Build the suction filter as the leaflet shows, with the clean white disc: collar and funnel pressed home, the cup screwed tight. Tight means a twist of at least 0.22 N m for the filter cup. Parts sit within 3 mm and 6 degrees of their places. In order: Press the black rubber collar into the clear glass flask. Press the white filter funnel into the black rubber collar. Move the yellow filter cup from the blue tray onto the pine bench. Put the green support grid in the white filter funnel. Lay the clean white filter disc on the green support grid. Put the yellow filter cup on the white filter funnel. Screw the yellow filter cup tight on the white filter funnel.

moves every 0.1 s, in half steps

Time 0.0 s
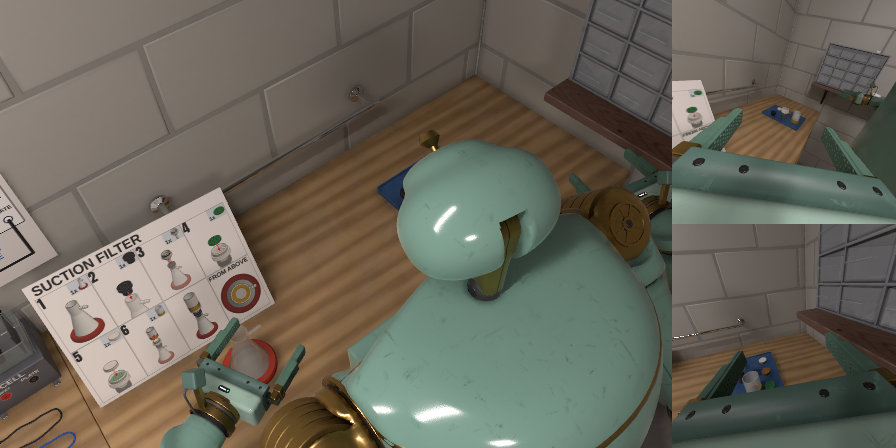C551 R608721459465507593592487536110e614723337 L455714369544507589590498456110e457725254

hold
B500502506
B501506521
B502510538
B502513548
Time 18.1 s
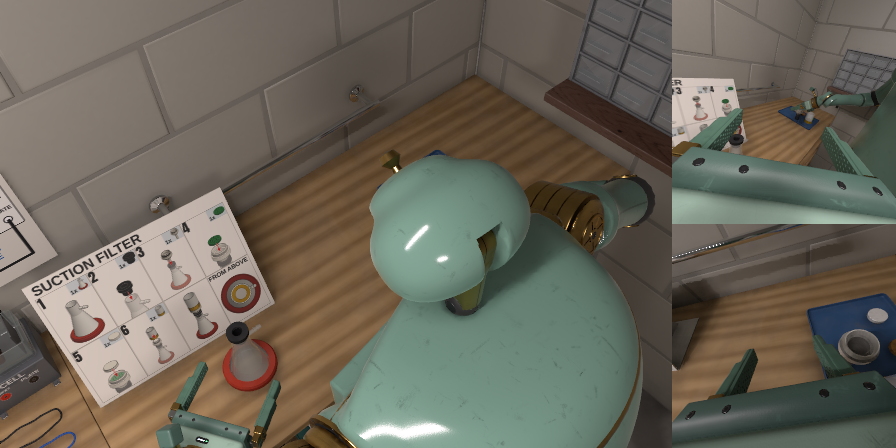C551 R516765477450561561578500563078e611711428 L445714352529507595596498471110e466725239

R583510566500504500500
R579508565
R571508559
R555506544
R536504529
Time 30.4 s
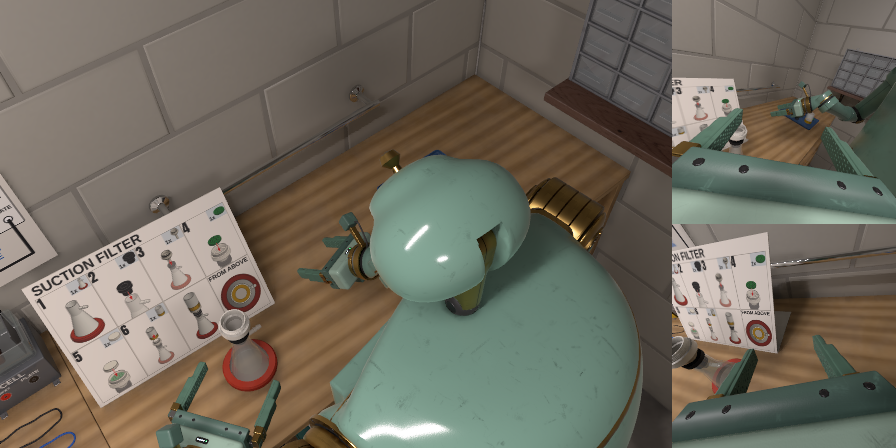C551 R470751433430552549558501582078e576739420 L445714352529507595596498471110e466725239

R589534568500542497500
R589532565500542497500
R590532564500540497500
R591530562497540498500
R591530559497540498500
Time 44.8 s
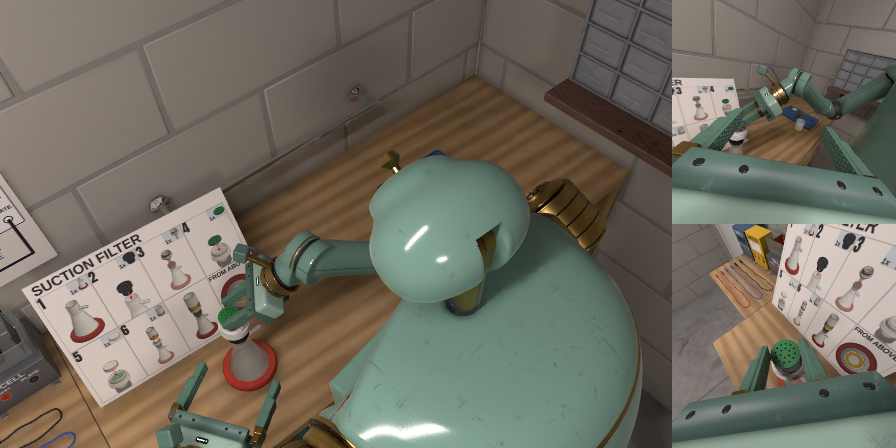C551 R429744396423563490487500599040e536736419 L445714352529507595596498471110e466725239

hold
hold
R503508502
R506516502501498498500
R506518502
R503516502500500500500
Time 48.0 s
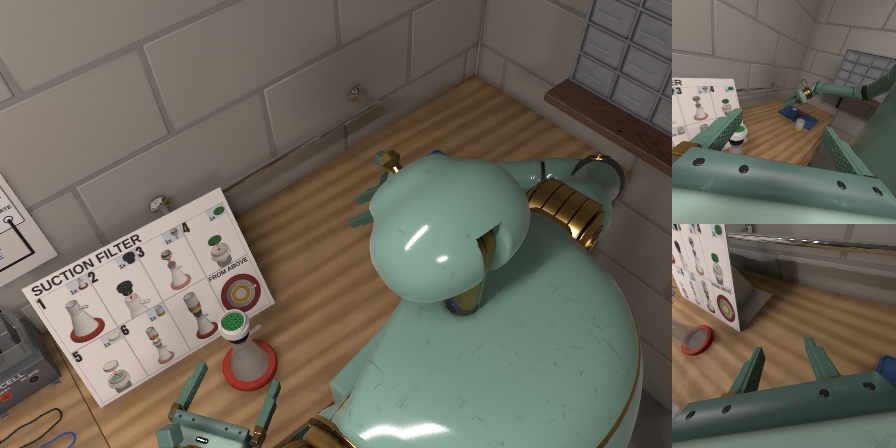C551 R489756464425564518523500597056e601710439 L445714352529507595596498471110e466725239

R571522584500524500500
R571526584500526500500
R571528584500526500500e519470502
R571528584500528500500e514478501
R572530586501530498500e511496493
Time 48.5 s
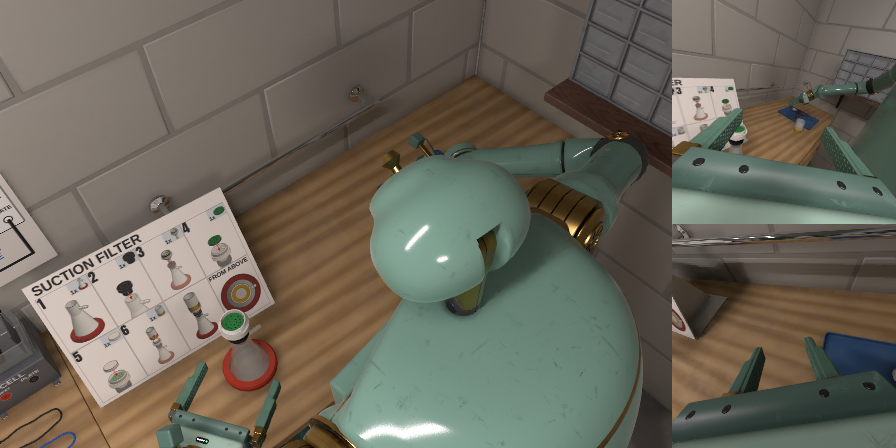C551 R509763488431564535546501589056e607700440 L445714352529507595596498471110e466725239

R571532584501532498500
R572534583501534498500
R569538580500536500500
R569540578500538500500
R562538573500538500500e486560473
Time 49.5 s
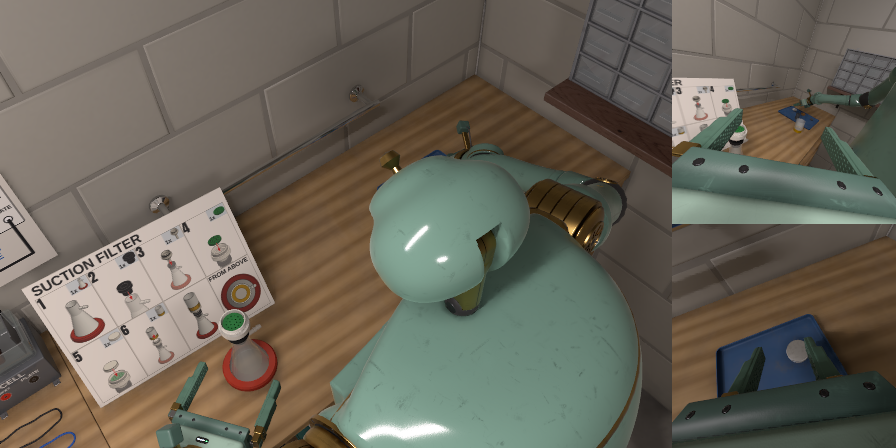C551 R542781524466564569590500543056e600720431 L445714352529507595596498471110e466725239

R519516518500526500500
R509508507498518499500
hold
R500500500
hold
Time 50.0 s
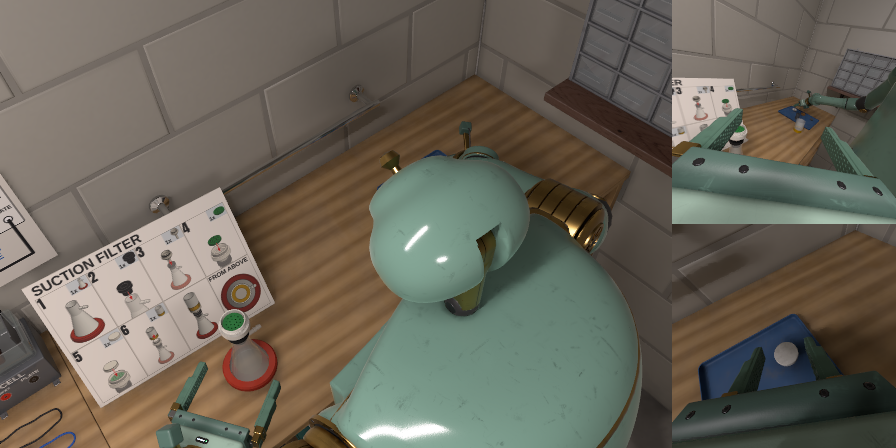C551 R545783527476565573595500531056e595725429 L445714352529507595596498471110e466725239

hold
R496508502501502498500
R493518505
R493528509
R494532511502500501500
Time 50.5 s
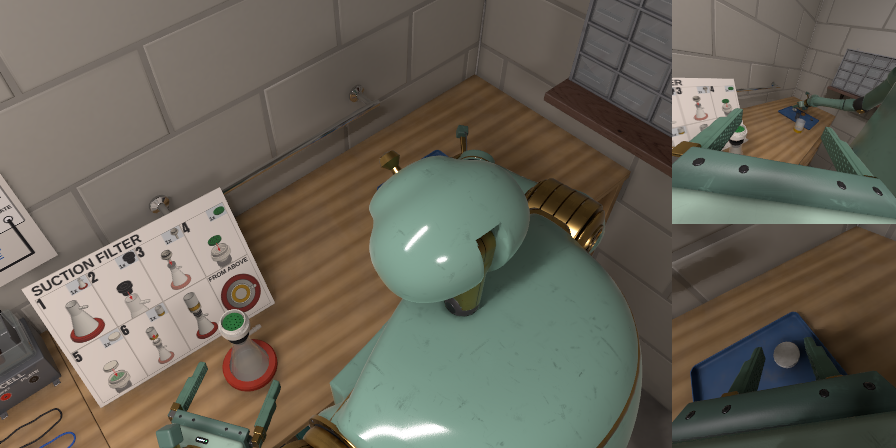C551 R544788528477564573595499530056e592727429 L445714352529507595596498471110e466725239

R495530509
R498520506
R499508504
R499502502
hold
hold
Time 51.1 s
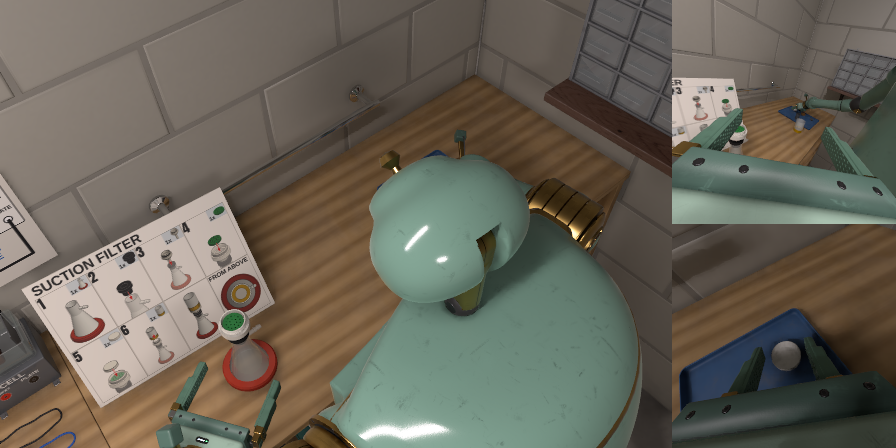C551 R543792530477564574595500530056e588728431 L445714352529507595596498471110e466725239

R501500498500500500480
hold
hold
hold
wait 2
R495488493500498500500
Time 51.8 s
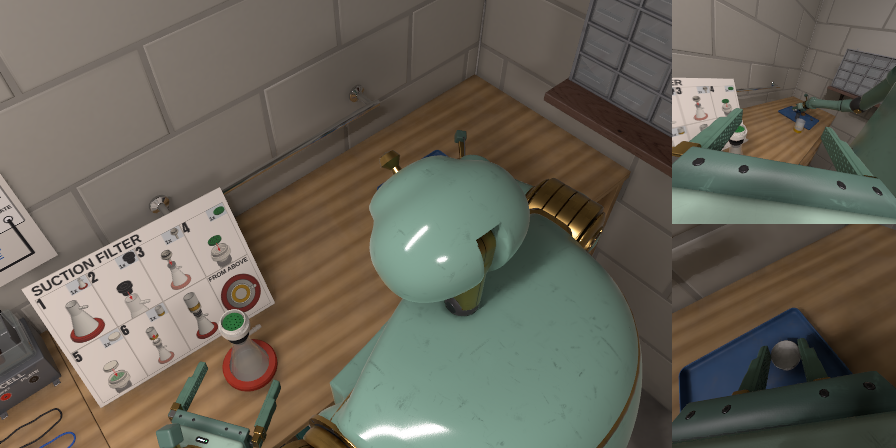C551 R543792529477564573595500530039e588728431 L445714352529507595596498471110e466725239

R485478483500492500500e517496491
R468472460500484500500e528498484
R450472437500480500500
R437470422500476500500
R431466420500476500500
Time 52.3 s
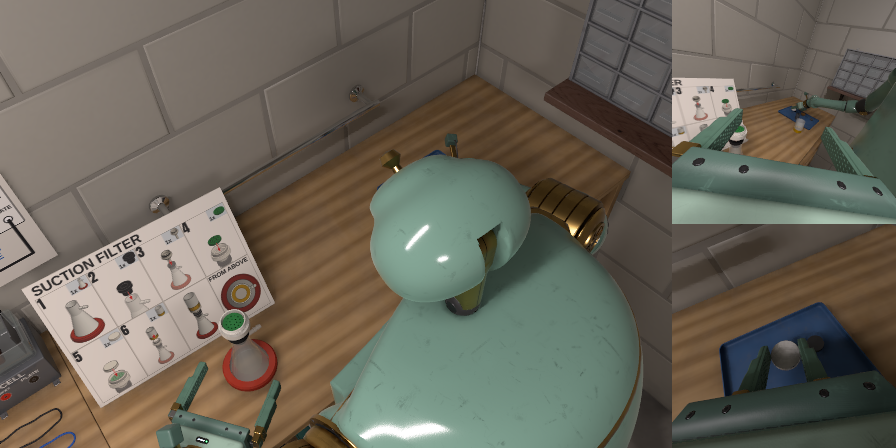C551 R534785517467564570590499543039e595728426 L445714352529507595596498471110e466725239

R431464417499476502500e523502480
R431464417499478502500e515506481
R429462416500478500500
R428462417500480500500
R428464417500480500500
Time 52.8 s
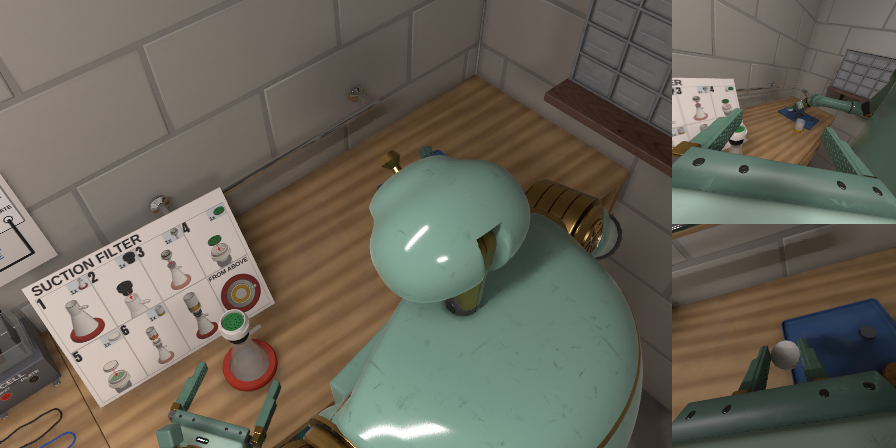C551 R515776496455564562580499559039e599729421 L445714352529507595596498471110e466725239

R429466416499480502500e490512490
R429464416499480502500e486516489
R429462416500480500500e481516492
R429464418500480500500e475516496
R429464418500480500500e470518496
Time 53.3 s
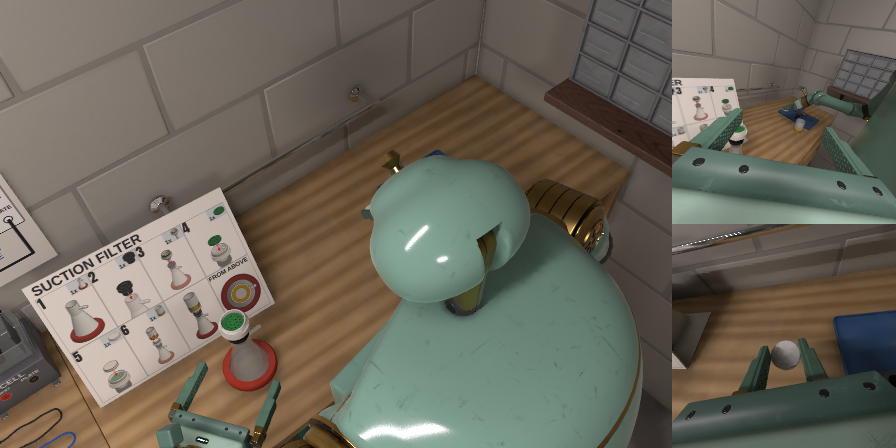C551 R498767477445564554570499571039e594733419 L445714352529507595596498471110e466725239

R431466417499480502500e464520494
R431464417500480500500e458522495
R431464417500480500500e451522494
R429466416500480500500e445522492
R429466416499480502500e441522491
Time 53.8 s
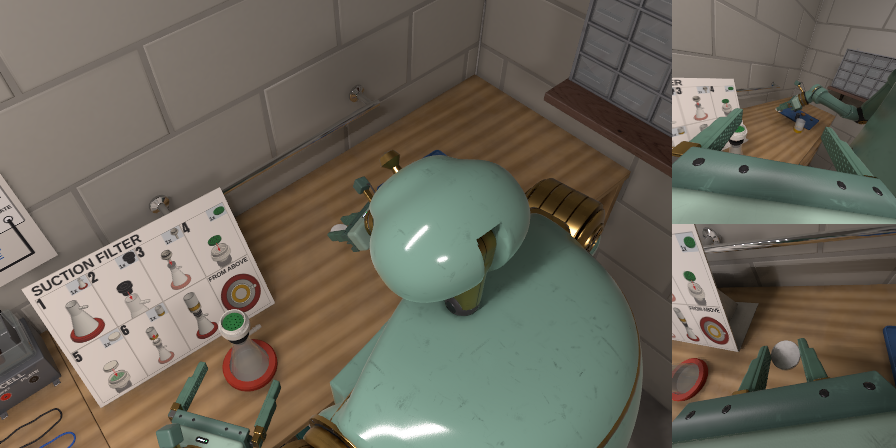C551 R477757453436564543555499584039e582738417 L445714352529507595596498471110e466725239

R431466417499480502500e437520489
R432468415500480500500e432518487
R430468414500480500500e428516484
R430470414499480502500e427514483
R430470414499480502500e425508482
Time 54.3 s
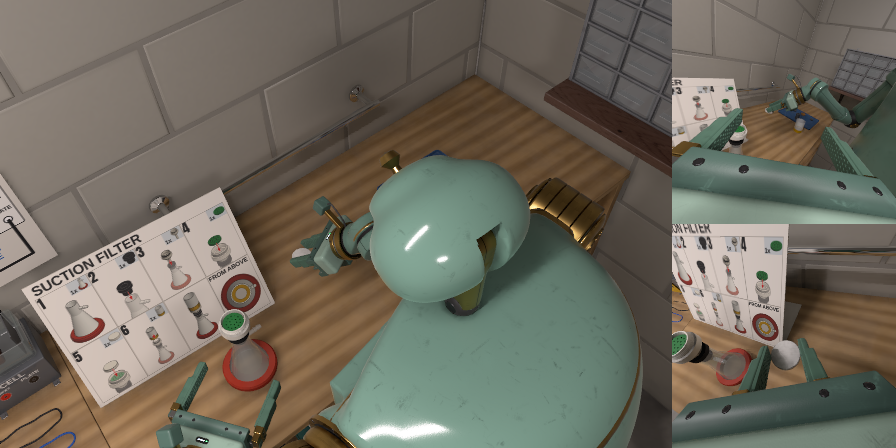C551 R459749431429563531539499592039e564743414 L445714352529507595596498471110e466725239

R430472414500478500500e424504480
R430474414500478500500e422500479
R430476414500478500500e425496479
R432480412500476500500e428492478
R433488417500474500500e435488482
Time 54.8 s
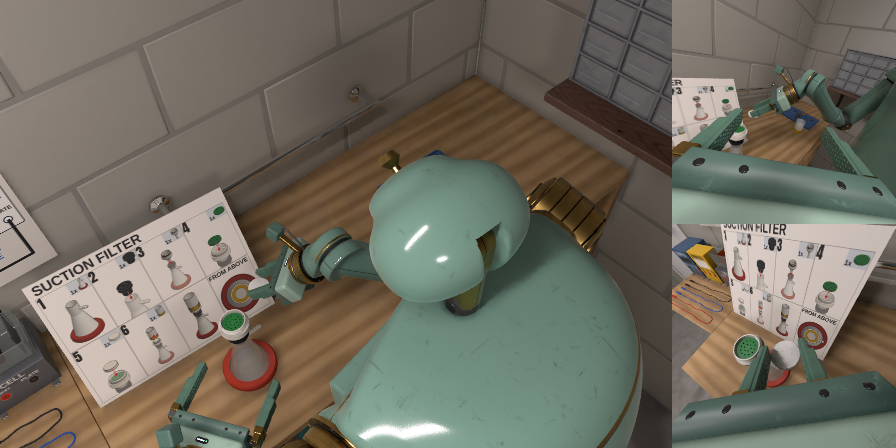C551 R439742409425564516520499598039e543743409 L445714352529507595596498471110e466725239

R438498423497476500500
R454506443497480500500
R473512463499484502500
R490508484
R498504496
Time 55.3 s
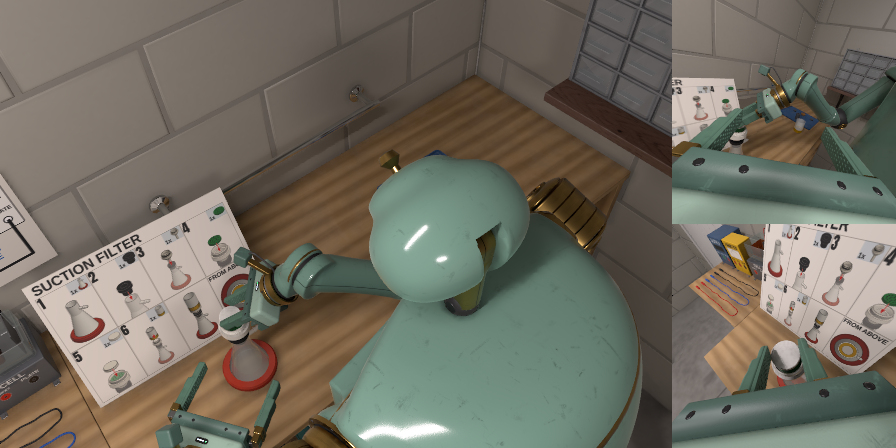C551 R429744396423563504505499600039e535740408 L445714352529507595596498471110e466725239

R500500500
hold
R502502501
R502510501501500498500
R503518502
R502520501
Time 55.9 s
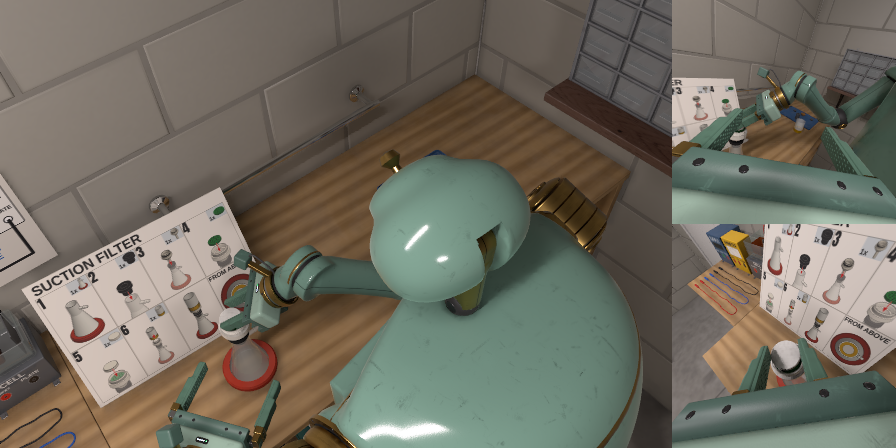C551 R429746397423564504504499600039e535741408 L445714352529507595596498471110e466725239

R502516501500498500500
R502508501
R500502500500500500514
hold
hold
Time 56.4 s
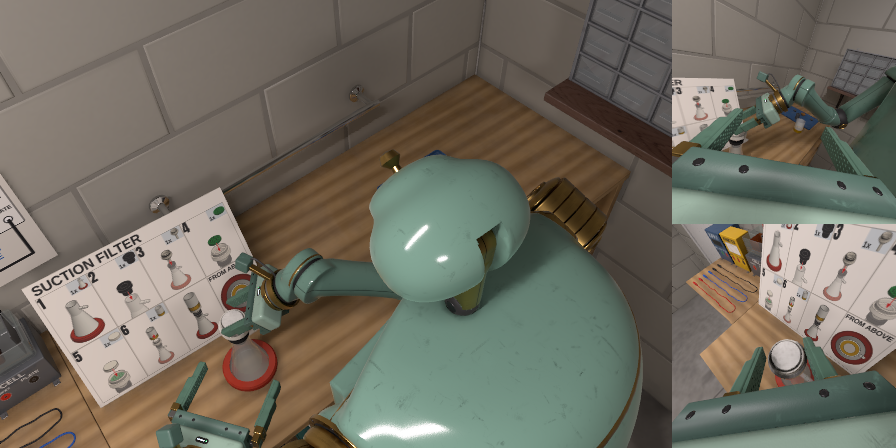C551 R429748397423564504504499600053e536741409 L445714352529507595596498471110e466725239

hold
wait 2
R508490503499500494503 L495500506
R515480510499500489507 L490502513500500500497
R537478524498502480500e493498502 L485506516
R560484540498504473504e503500505 L482510519502500501495
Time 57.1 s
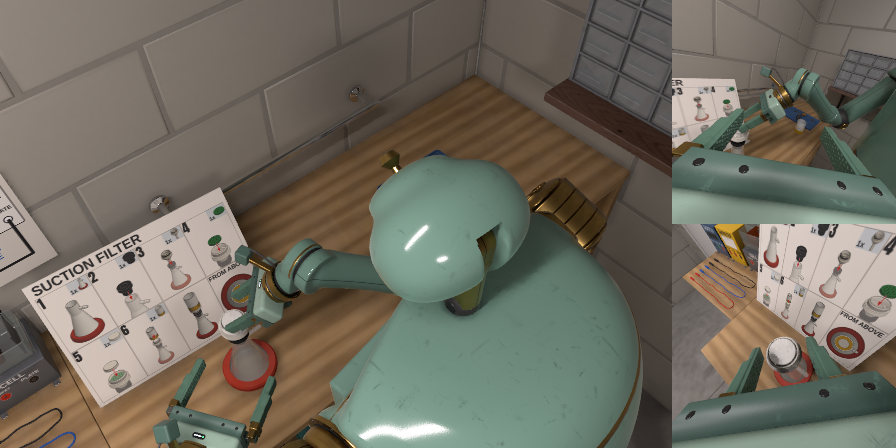C551 R432745399428570503504500600060e535740409 L443714354529507595596498471107e463726241

R579496552498504470500e516502515 L480518525
R588506560498502470500e528502522 L476524530502500501497
R591516562498502470500e536502526 L474532533
R591518562498504470505e542498531 L474536533501498498496
R591522562497504472500e547496534 L475540531501498498500
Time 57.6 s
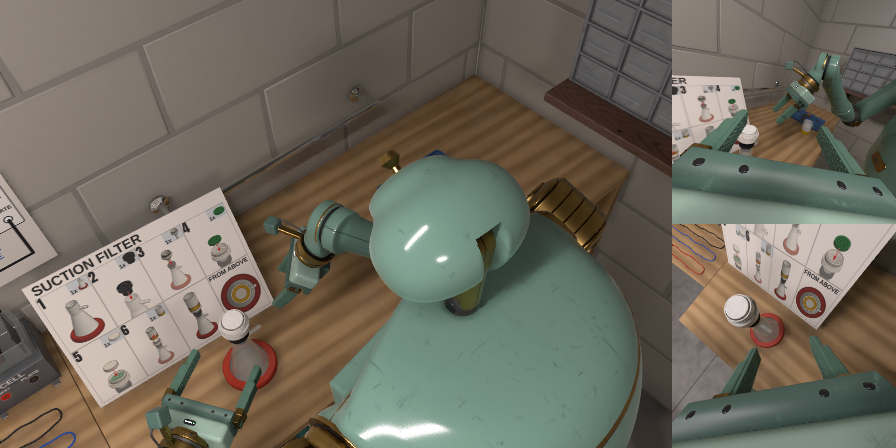C551 R455747413448585503507501600069e543741415 L437721362529505596596498471096e458731249

R591526562498502473500e551494538 L476544530502498501497
R591528562500502474500e557492540 L479548529502500501500
R591528562499504476505e562486541 L482550529502500501497
R592530561499504476500e566482539 L483550528
R591532559499502476500e567480535 L485550529500498500497
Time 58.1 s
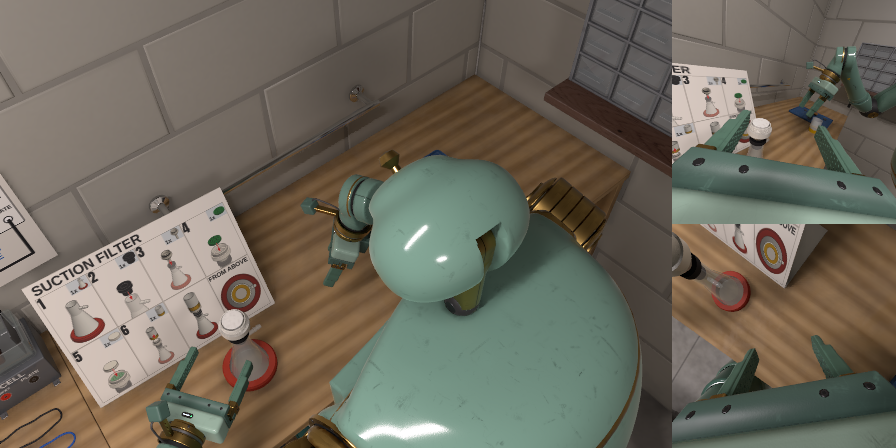C551 R479754428467594503510501600074e559738424 L432734370529503596596499471090e456736258

R591534559497502478500e568480531 L485550529503498500500
R590532561497502478504e567480525 L488550528503500500497
R588534560499502479500e562480519 L488550528
R586534558498502480500e560480512 L489548527500498500497
R588536557498502480500e556482506 L490544528502498501500
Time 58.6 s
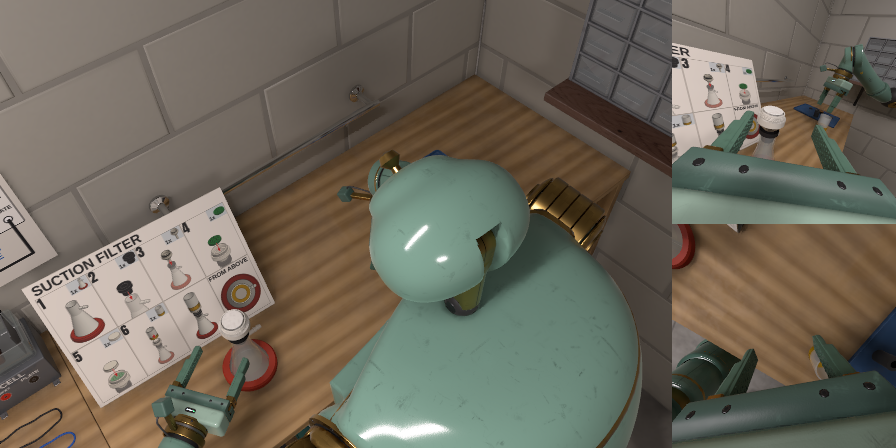C551 R502763443485599501511501599078e576733429 L428747378529501596596499471081e456741268

R585536557499502482500e552482503 L493540528
R580536553500502484500e545486498 L494532526
R572532547501502486500e538490494 L498524522500500500500
R554524535500502490500e525494494 L499516517
R535516523501500493500 L499512514
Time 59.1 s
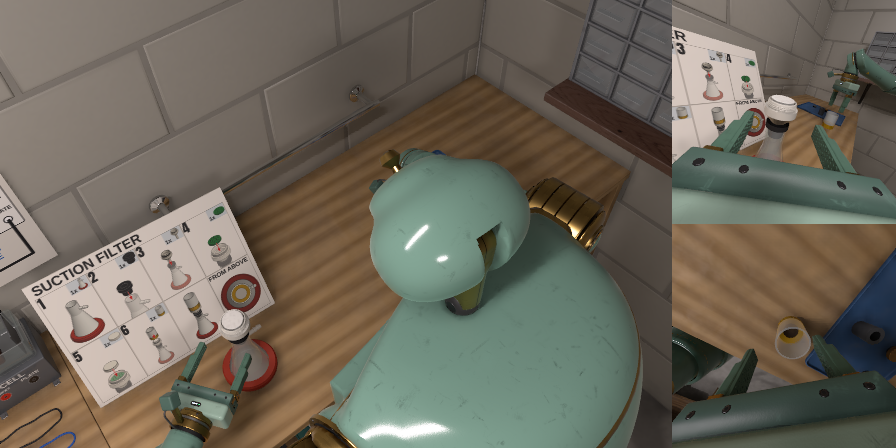C551 R521771456498600500513501599078e587730428 L427755385529500596596500471081e456743276

R517508511 L500506510500498500500
R505502504 L499502504
hold
hold
R500500500
R500502500
